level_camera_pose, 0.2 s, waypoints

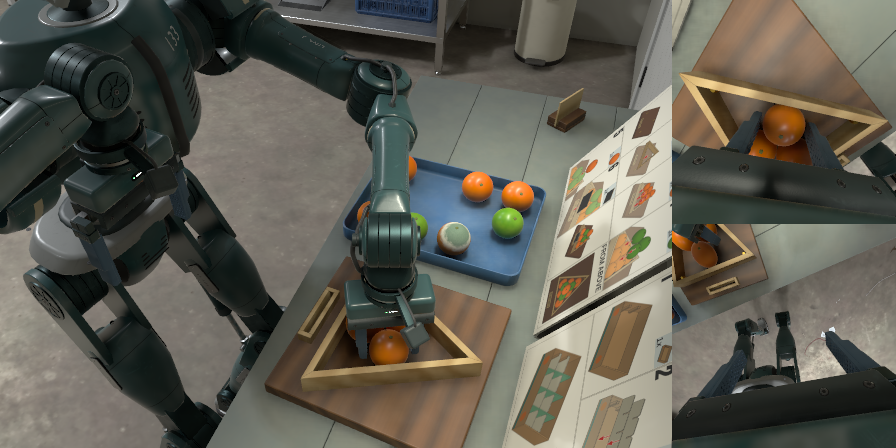R -243 503 512, 0 100 0, -51 0 -86, 110. L 39 723 510, 1 100 0, -100 1 -7, 61. Base. Camera 781, -3 69 72, 100 5 0
R439626378500600500449500414110 L510681378501600500400501493061 B500500500

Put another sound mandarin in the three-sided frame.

L510674380501600500400501493061 B501500500
